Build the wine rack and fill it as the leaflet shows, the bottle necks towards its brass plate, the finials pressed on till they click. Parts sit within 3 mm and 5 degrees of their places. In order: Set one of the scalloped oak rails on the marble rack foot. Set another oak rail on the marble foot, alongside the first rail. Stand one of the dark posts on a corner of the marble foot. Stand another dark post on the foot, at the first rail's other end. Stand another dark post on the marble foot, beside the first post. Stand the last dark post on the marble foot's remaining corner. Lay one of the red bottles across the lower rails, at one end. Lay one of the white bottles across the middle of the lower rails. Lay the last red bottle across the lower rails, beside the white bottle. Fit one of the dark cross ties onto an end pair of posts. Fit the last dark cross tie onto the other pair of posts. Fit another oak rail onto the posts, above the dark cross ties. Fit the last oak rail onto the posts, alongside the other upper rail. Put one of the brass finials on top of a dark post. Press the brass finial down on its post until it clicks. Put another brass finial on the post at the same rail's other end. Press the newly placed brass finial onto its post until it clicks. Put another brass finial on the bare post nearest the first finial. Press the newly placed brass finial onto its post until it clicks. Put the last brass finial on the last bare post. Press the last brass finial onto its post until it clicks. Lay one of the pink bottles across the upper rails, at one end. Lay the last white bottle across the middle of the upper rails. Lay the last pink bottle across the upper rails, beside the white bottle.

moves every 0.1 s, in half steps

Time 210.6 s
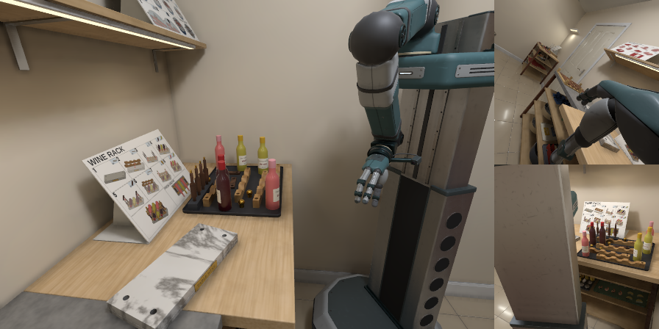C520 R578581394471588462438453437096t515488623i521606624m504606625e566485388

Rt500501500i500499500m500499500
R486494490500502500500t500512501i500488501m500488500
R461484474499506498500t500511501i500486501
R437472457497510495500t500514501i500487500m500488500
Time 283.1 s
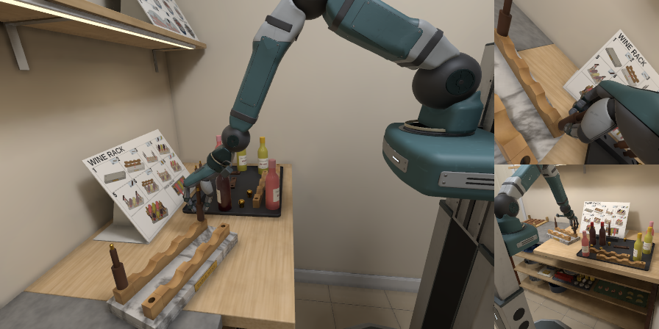C520 R462589409498600502401498515015t515531624i521561625m504561625e535461400

hold
hold
hold
Rt500505499i499496499m500498499
R500500500500500500500t499500500i500499500m500499500
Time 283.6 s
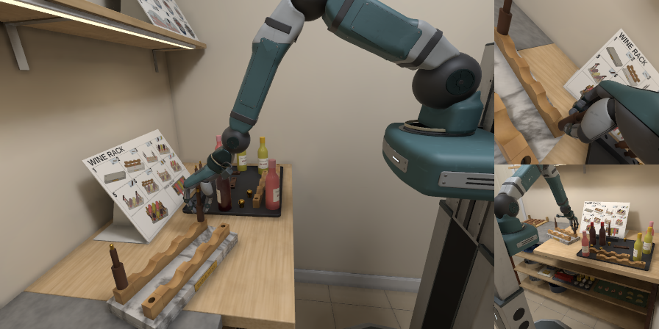C520 R462590409498600502401498515016t515530624i521561625m504561625e535461400

Rt500498500i500502500m500502500
Rt500496500i500504500m500505500
Rt500493500i500509500m500510500
Rm500508500
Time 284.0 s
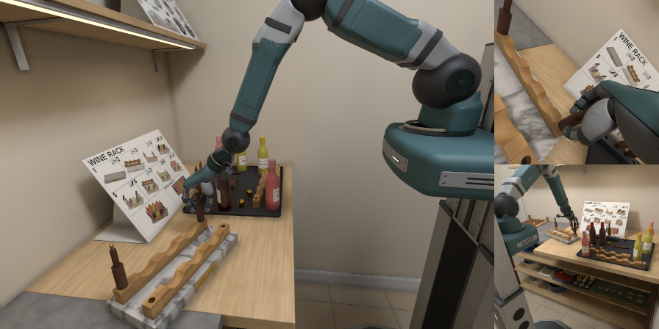C520 R462590409498600502401498515028t515525624i521568625m504568626e535461400

Rt500497500i500505500
Ri500501500m500501500
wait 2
R500470500t500499501i500501500m500501500
R500438500
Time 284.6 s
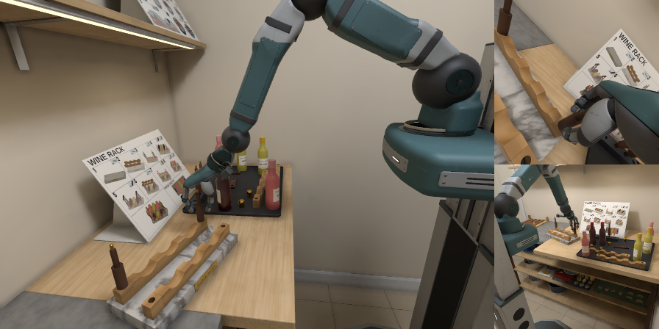C520 R462588409498600502401498515033t515523624i521570625m504571626e536460400

R500416500
R501412504i500501500
R495412521500504500500
R491420543498510500500
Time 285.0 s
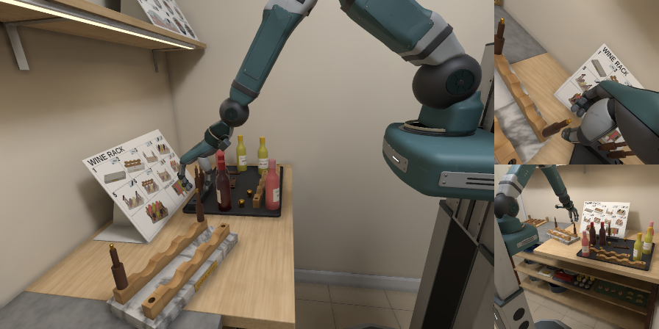C520 R461570410497600502401497516034t514522625i521572626m504572626e545448399

R483456574499514498500
R476494599499518498500
R473514613499520498500
R472516615500520500500
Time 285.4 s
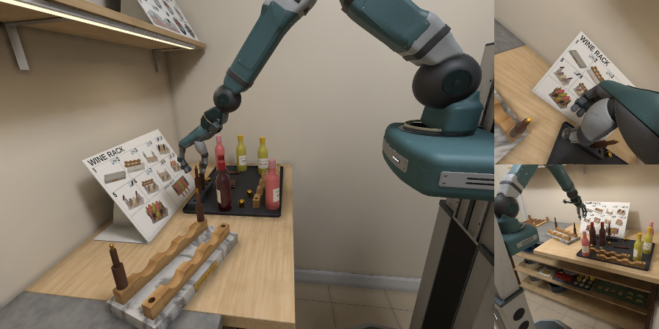C520 R457565429499600501404499528035t514522625i521572626m504572626e545450406

R476516616500518500500
R477518614500518500500
R475518613500516500500
R476516608500516500500
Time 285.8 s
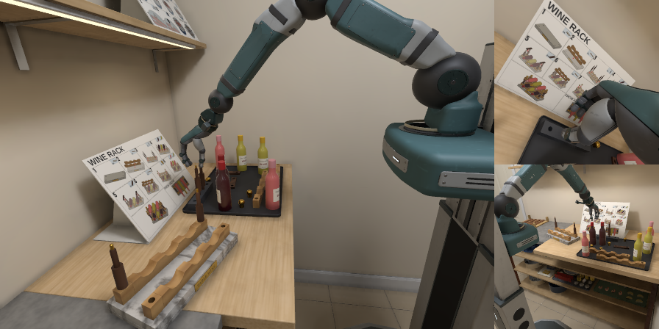C520 R452569452500600500409500540035t514522625i521572626m504572626e541459416

R483514589500512500500
R489510565500508500500
R495504536
R498500514501502502500
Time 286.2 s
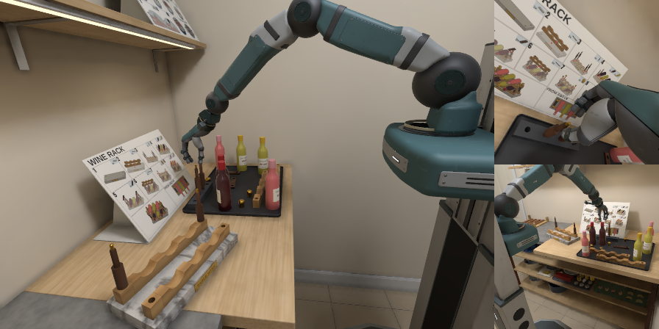C520 R449571466501600500411501547035t514522625i521572626m504572626e539467423

hold
hold
R501520502
R501542502
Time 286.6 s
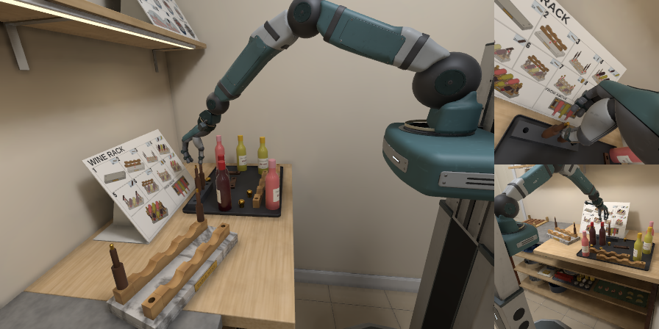C520 R449572466500600500412500547035t514522625i521572626m504572626e539467423

R500556500
R500562500
R500562500
R500558500500500500500
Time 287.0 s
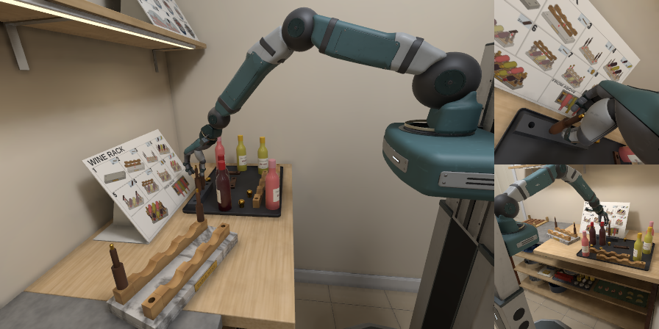C520 R449585466500600500412500547035t514522625i521572626m504572626e536475425

R500546500
R500534500
R500516500
R500504500
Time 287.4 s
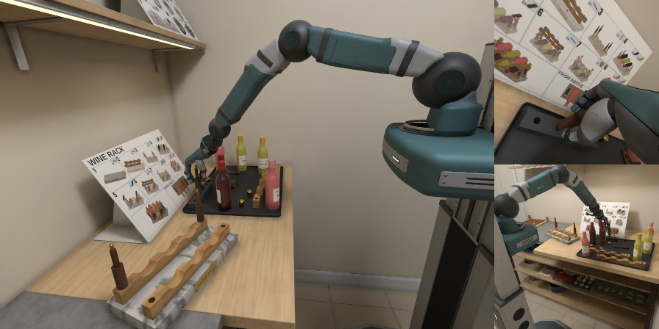C520 R449592467500600500412500547035t514522625i521572626m504572626e534480426

hold
hold
Rt501508500i500494500m500494500
Rt501513500i500488500m500488500
Rt500509500i500488500m500488500
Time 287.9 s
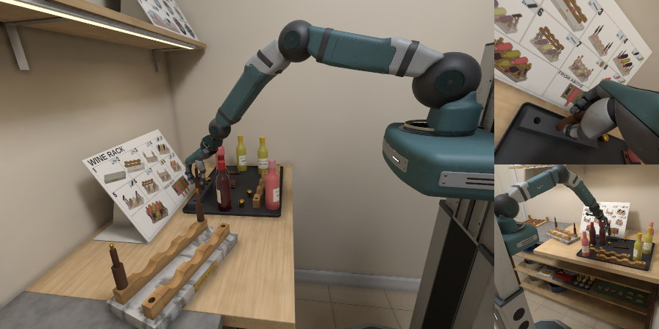C520 R449592466500600500412500547018t515530625i521564626m504564626e534480426

Rt500506498i500497499m500498499
Rt501510497i499496498m500499498
Rt501515495i499494497m500498498
Rm500496498
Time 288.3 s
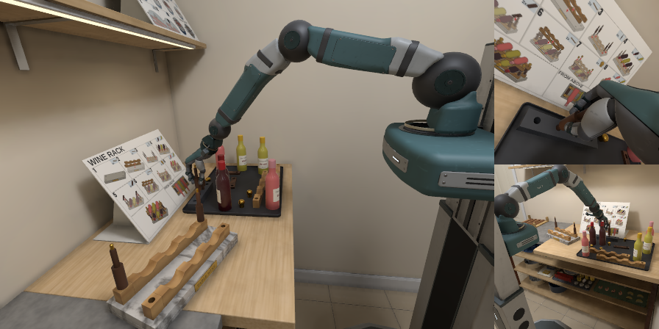C520 R449592466500600500412500547015t515533624i521563625m504563625e534480426

Ri500492498
Rt501511497
hold
hold
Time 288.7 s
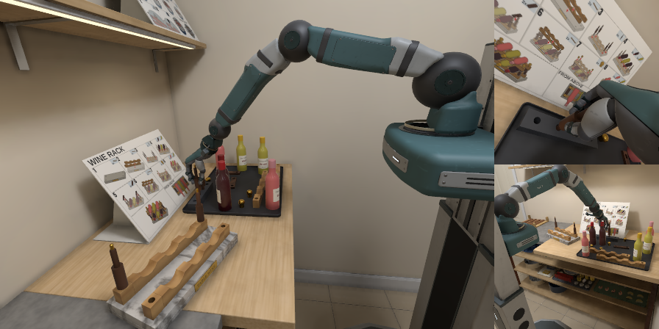C520 R449592466500600500412500547015t515533624i522563625m504563625e534480426

R500472500
R500442498
R501418488500498500500
R502414469500496500500
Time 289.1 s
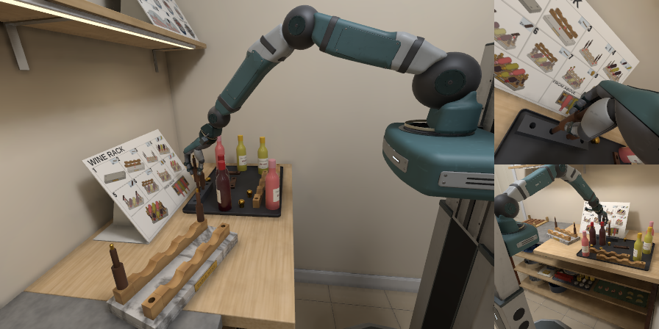C520 R449580465500600500411499546015t515533624i522563625m504563625e537473424

R499436438500492500500
R501464407500486500500
R501484393500484500500
R501488391500484500500
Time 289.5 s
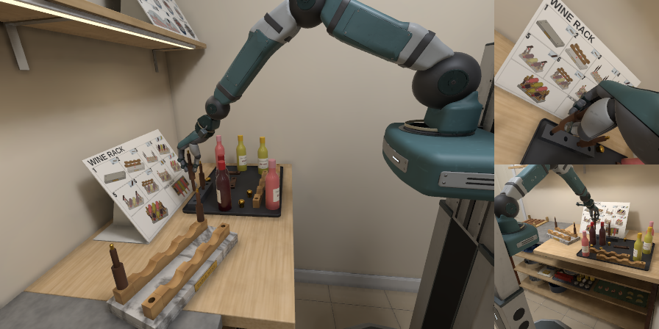C520 R449572446499600500407499537015t515533624i522563625m504563625e539462416

R502492389500482500500
R500492386500482500500
R498492386500482500500
R500490386498482500500
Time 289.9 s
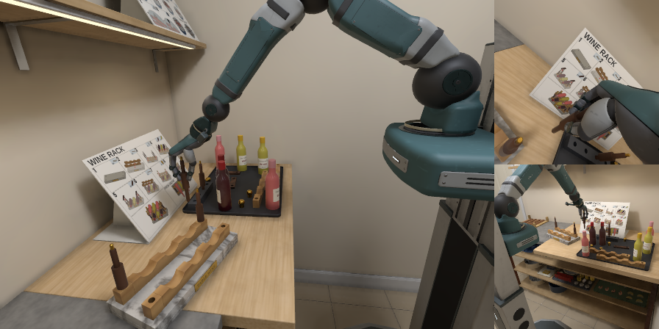C520 R449571423498600501403498524015t515533624i522563625m504563625e539457406

R500492386498482500500
R500492386500482502500
R500492386500480502500
R500490386500480500500
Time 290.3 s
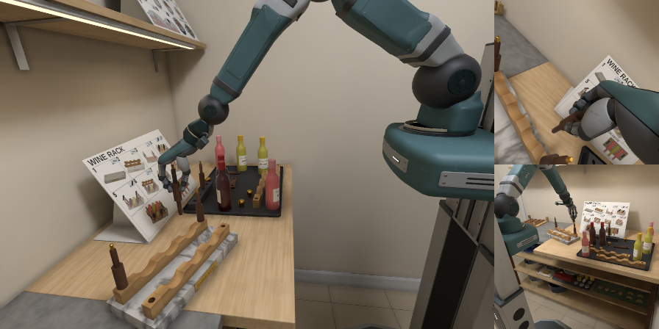C520 R449569400497600500401497511015t515533624i522563625m504563625e540453396

R501492385500480500500
R501492385500480502500
R500492386500480502500
R502492387498482501500
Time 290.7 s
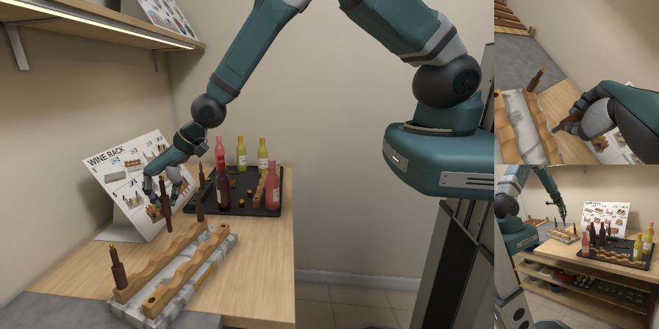C520 R449567377497600500400497496015t515533624i522563625m504563625e541452386

R502492387498482500500
R501490385500480500500
R501490385500480502500
R502496389500482502500
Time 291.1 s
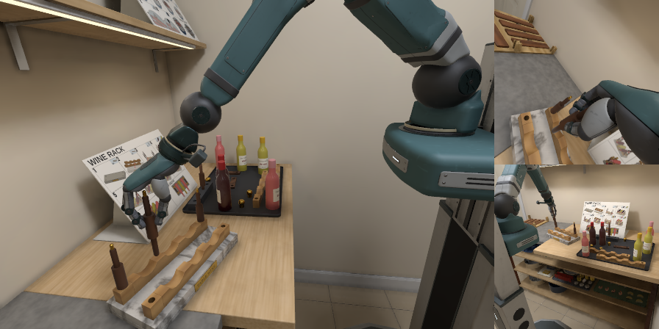C520 R449565353496600499402496482015t515533624i522563625m504563625e541453376

R503518402498484501500
R503540418498488500500
R500550451500492500500
R501548480
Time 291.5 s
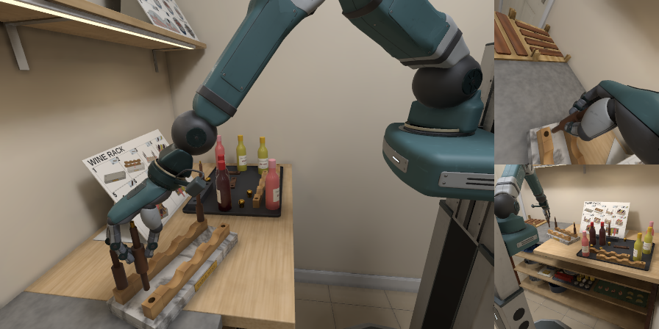C520 R449573340497600498404496474015t515533624i522563625m504563625e538458369

R503530495
R502510499
hold
hold
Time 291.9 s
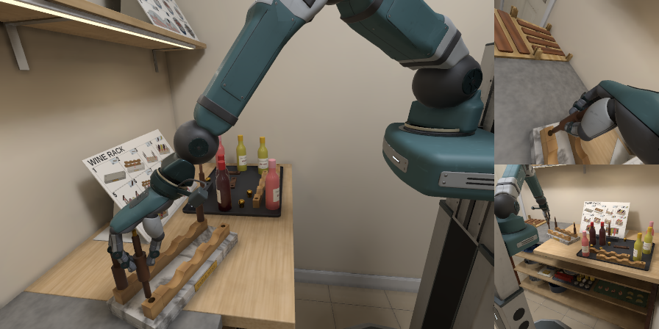C520 R450576339496600498404496474015t515533624i522563625m504563625e537461368

R504502501498502500500
R508506500
R508508500498502500500
R504508501
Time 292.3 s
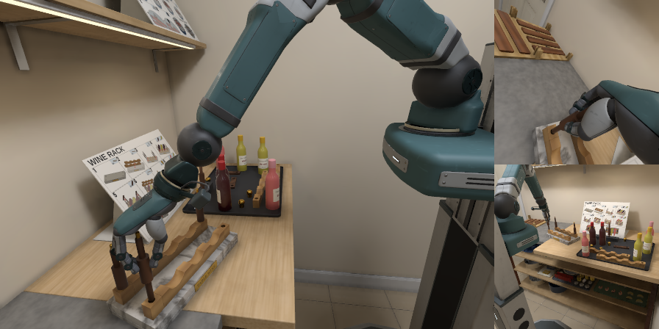C520 R451577339497600497403496475015t515533624i522563625m504563625e537461368

R500508502
R498508501
R498510500i499491497m501496499
R500510500
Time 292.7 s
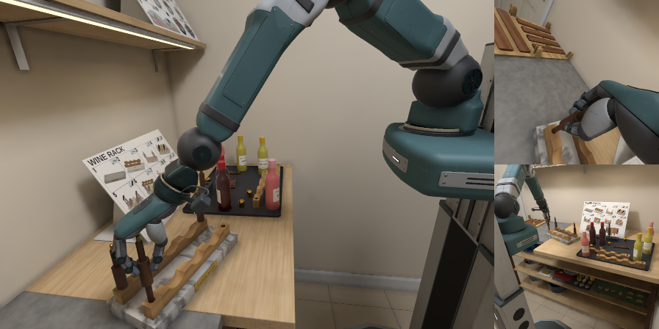C520 R450579339497600497403496475015t515533624i521562625m504563625e536462368

R502506500
hold
hold
hold
R498512500
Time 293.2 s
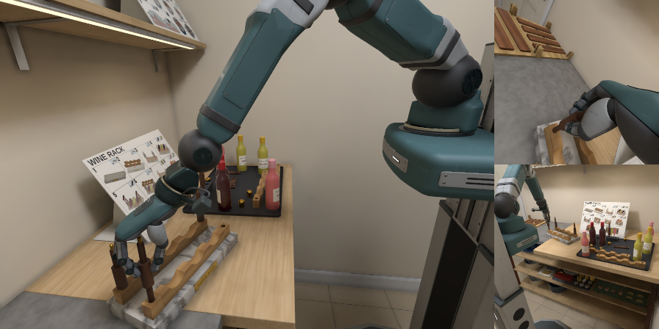C520 R451580339497600497403496475015t515533624i521562625m505563625e536463368

R496522501500500498500
R496526501
R498524501
R500522500
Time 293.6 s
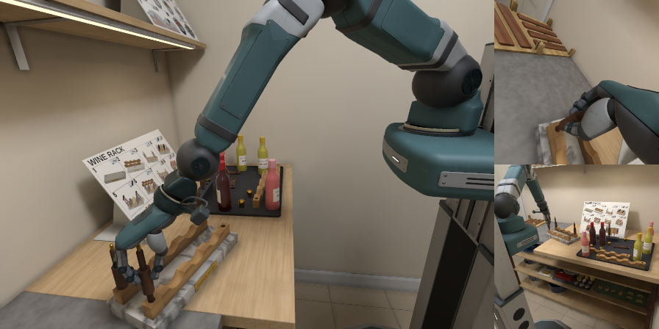C520 R450585340498600497403497475015t515533624i521562625m505563625e534466367

R500522500
R500520500
R500518500
R500512500
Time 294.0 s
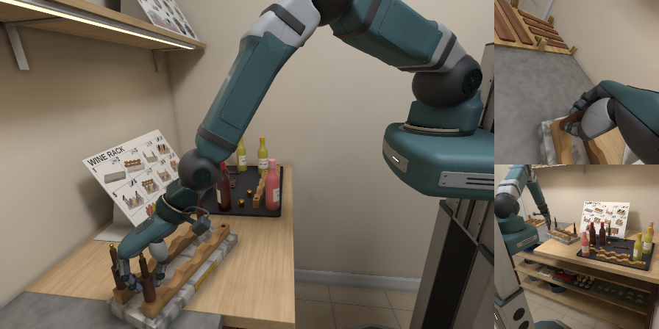C520 R450589340498600497403497475015t515533624i521562625m505563625e532469367

hold
hold
hold
Rt501506499i500496499m500498500
Rt499500500i500499500m500499500
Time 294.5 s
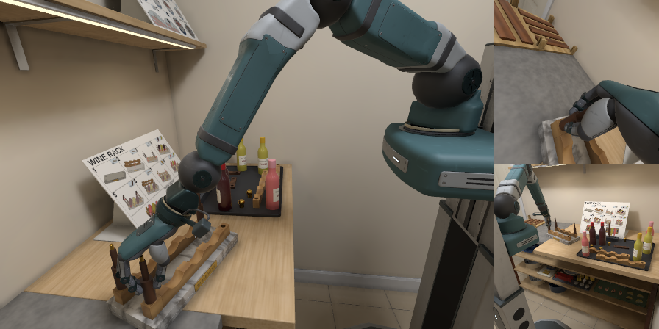C520 R450590340497600497403497475015t515532625i521562625m505563625e532470367

Rt500498500i500502500m500502500
Rt500496500i500504500m500505500
Rt500492500i500508500m500508500
Rm500506500
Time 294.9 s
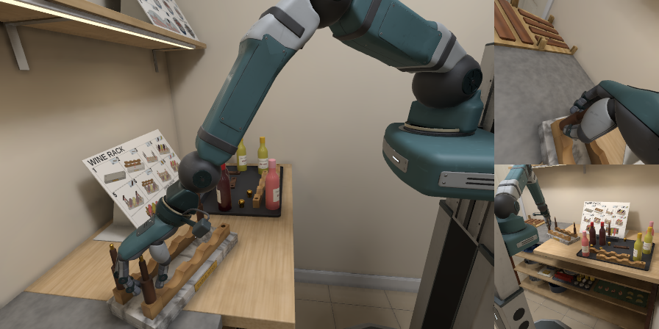C520 R450590339497600497403497475028t515526625i521568625m504569625e532470367

Ri500503500m500503500
hold
hold
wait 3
R500472500t500499500i500502500m500501500
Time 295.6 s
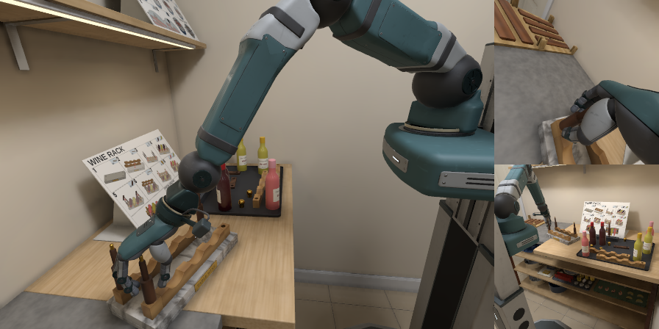C520 R450589339498600497403497475032t515523625i521570625m504571625e532470367

R500440500
R500418500
R501412504
R500410516500502498500
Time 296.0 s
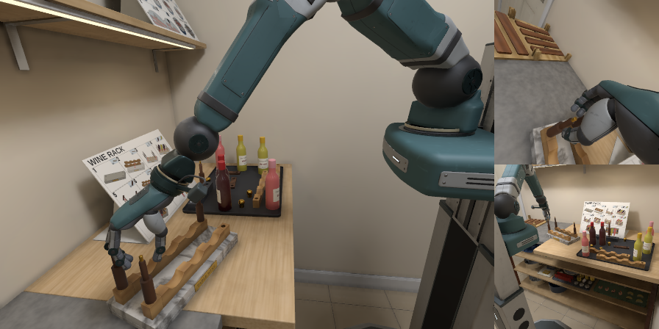C520 R450572340497600497403497476034t515523625i522572625m504572625e537460368

R501416537500506498500
R501446568500510500500
R500482597500516498500
R498502611500518498500
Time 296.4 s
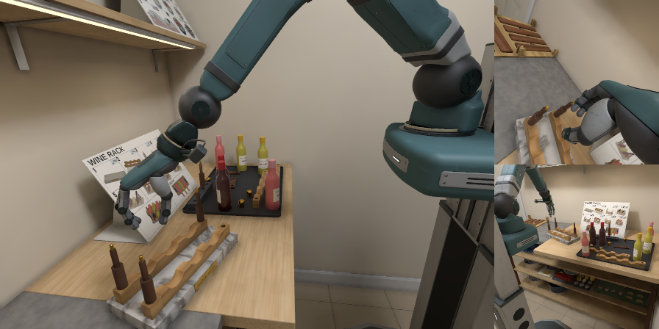C520 R450563356498600498401498485034t515522625i522572625m504572625e542451375

R497506615500520498500
R499508615500520500500
R501508616502520500500
R499508615502520499500
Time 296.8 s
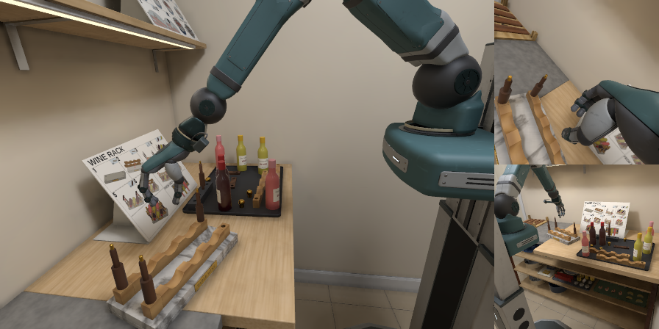C520 R450565379498600498400498499034t515522625i522572625m504572625e542450385

R499506615500520498500
R499506617500520498500
R501508618502520500500
R501508616502520500500
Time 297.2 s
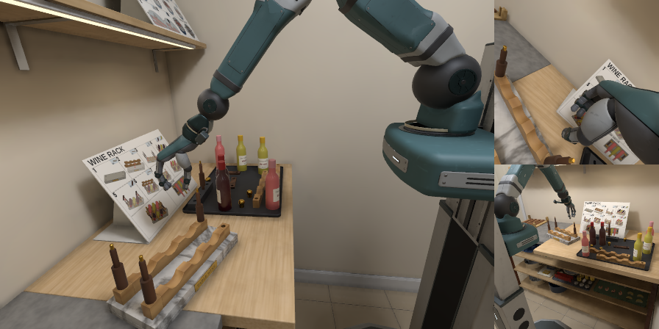C520 R450566403498600499401498514034t515522625i522572625m504572625e542451394

R501506616500520500500
R501506618500520498500
R501506618502518499500
R501508616502518500500
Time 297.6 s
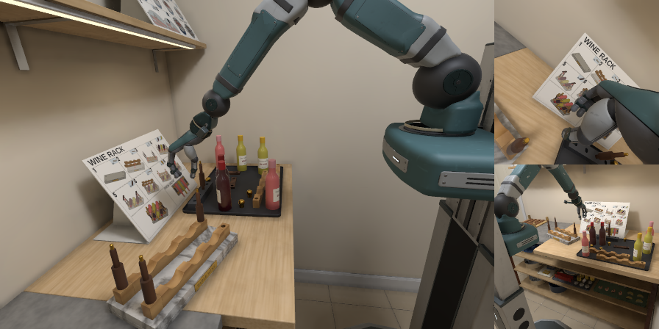C520 R450568426499600499404499527034t515522625i522572625m504572625e541454404

R501506616500518500500
R501508616500518498500
R501506616500518500500
R501508616502518500500
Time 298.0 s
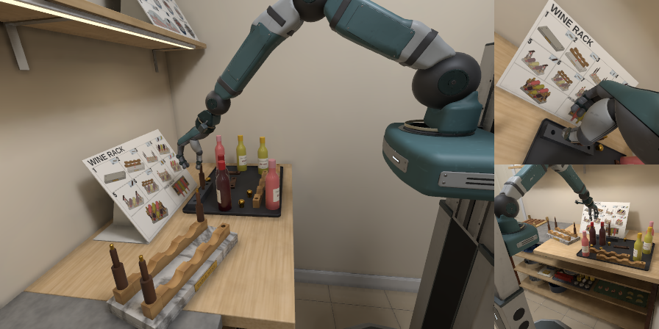C520 R450569450499600499408500540034t515522625i522572625m504572625e541459414

R502506614502516500500
R502506612500516500500
R503506608500514500500
R502506589500512500500
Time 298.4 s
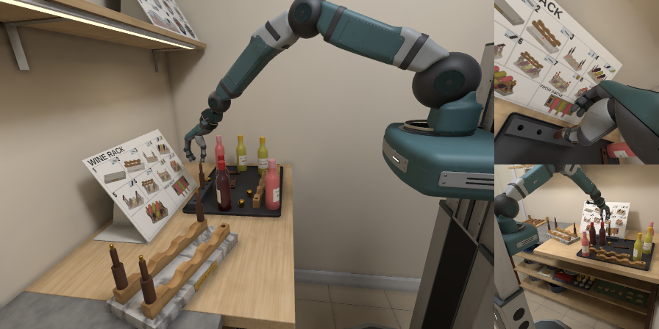C520 R451571472500600499414500550034t515522625i522572625m504572625e540466424

R502504565502508500500
R501502535502504500500
R503500513
hold
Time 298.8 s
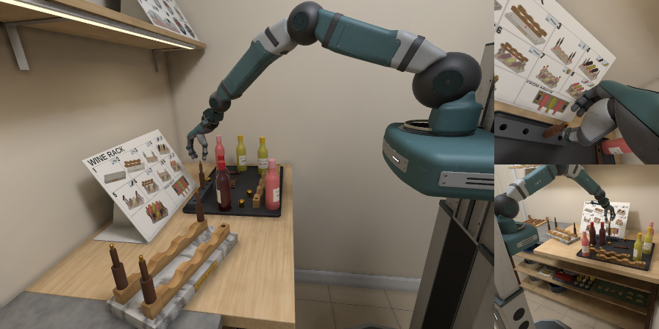C520 R451571478500600500415500553034t515522625i522572625m504572625e540470428

hold
R502518500
R502540500
R502556500
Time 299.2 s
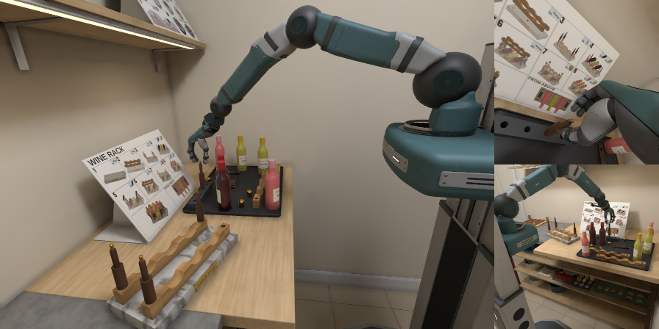C520 R451576479500600500415500552034t515522625i522572625m504572625e540472429

R500560500
R500562500
R500558500
R500546500
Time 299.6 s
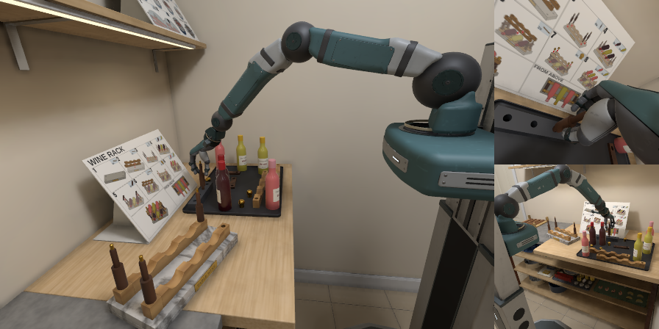C520 R451589479500600500415500552034t515522625i522572625m504572625e537481430

R502532500
R502516500
R500506500
hold
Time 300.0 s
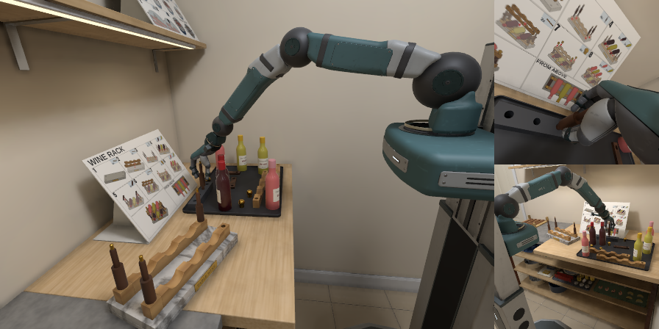C520 R451592479500600500415500553034t515522625i522572625m504572625e536484431

hold
Rt501507500i500494500m500494500
Rt501513500i500488500m500488500
Ri500488500m500488500
Rt500504499i499498499m500499499
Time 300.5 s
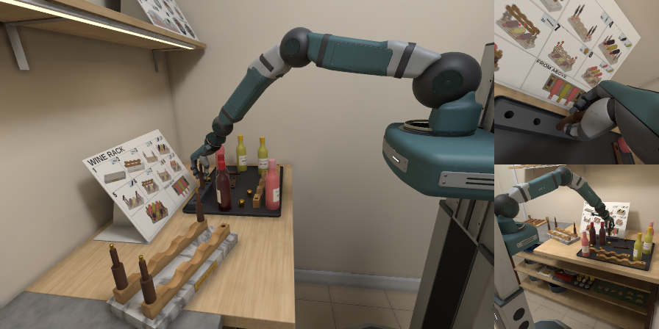C520 R451592479500600500415500552016t516531625i522563626m504563626e536484431

Rt500508497i499497498m500499498
Rt501513495i499494497m500497498
Rt501513496i500492498
Rt500507498i500494499m500497499
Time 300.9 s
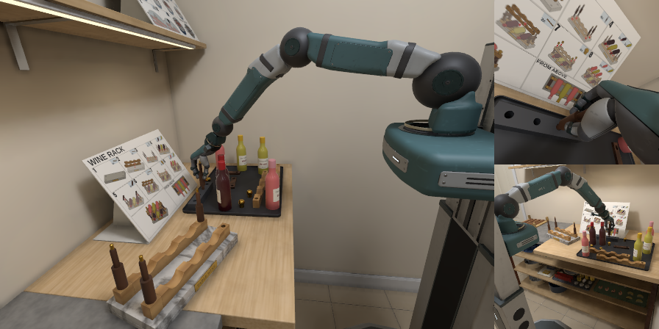C520 R451592479500600500415500553015t516534624i521563625m504563625e536484431

hold
hold
R500472500m500497499
R500444500
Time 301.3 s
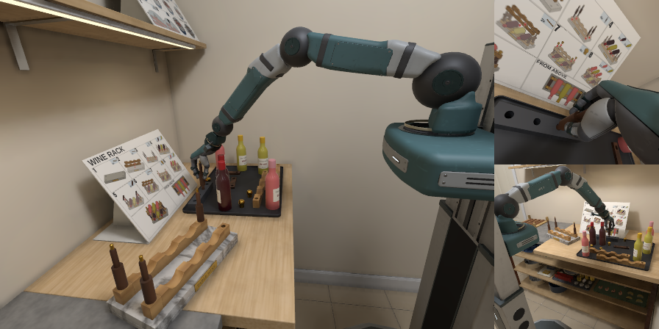C520 R451590479500600500415500553015t515533624i521563625m504563625e536482431

R503418495
R506410485500498500500
R514414462500496500500
R522430438500492500500t501509498i499494498m500496499
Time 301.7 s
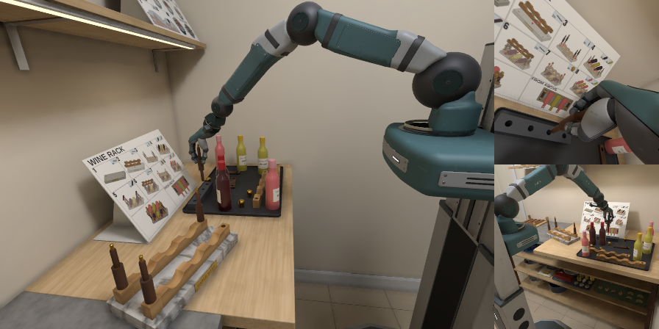C520 R453573475499600500414499551015t515533624i521563625m504563625e541468427

R530456417500490500500t501510497i499493498
R535478406500488500500t501511497
R536492400500486500500t501512496i500492497m500495498
R537496398500484500500
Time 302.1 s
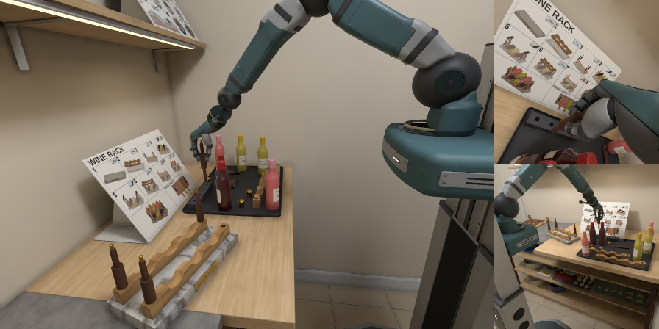C520 R459566456498600501410498544015t515533624i521563625m504563625e546454418

R537496398500484500500i500492498
R537496398500484500500
R535496397500484500500
R535496395500482500500
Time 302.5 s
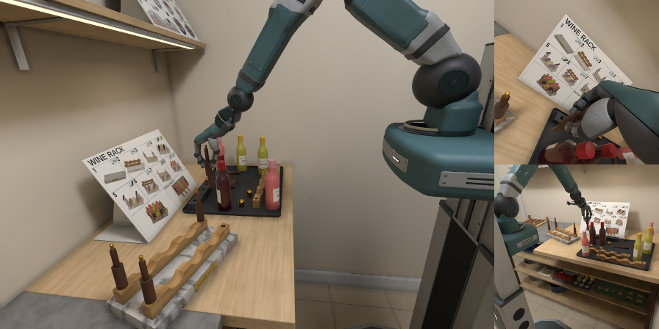C520 R467565436498600502406497533014t515533624i521563625m503563625e550446409

R535496395500482500500
R535496395500480500500
R535496395500480500500
R534502399500480500500
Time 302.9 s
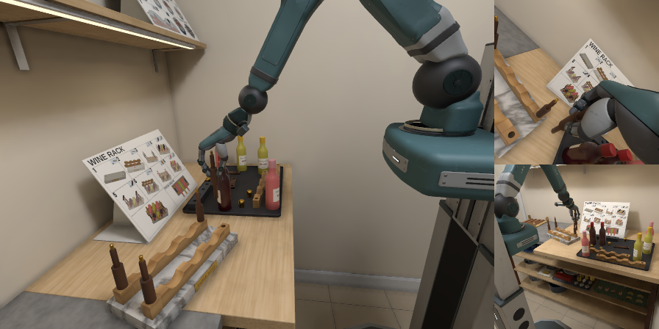C520 R475565414497600503402496520014t515533624i521563625m503563625e554440400

R531522411500482502500
R525546428500486502500
R513556458500492500500
R503550482
